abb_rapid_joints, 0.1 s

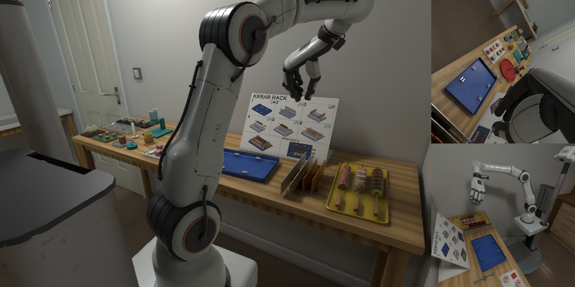R joints 22 18 69 3 109 -154, 643 -93 338, 34 -5 -94, 0 100 -6, 10, tips 21 51 177, 30 82 178, 6 82 178, -18 82 173, -40 85 155. Torso joints 474. Base. Camera -237 -270 529, 79 49 -38, 50 -86 -7
MoveAbsJ [22.5,18.1,69.0,3.3,109.3,-154.0], vmax, fine, tool0;
g_MoveTo 9.6;
Set_thumb [21.2,50.9,176.7];
Set_index [29.8,81.8,178.2];
Set_middle [5.8,82.0,178.0];
Set_ring [-17.7,82.3,172.9];
Set_little [-39.6,85.5,155.2];
Set_torso [474.1];
Set_base [0.0,0.0,0.0];

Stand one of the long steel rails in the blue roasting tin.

MoveAbsJ [22.5,18.2,68.4,3.0,109.9,-153.9], vmax, fine, tool0;
Set_thumb [21.5,50.6,177.1];
Set_index [29.8,82.0,178.8];
Set_middle [5.8,82.2,178.1];
Set_ring [-17.7,82.2,172.9];
Set_torso [448.1];
Set_base [-0.1,0.2,0.0];
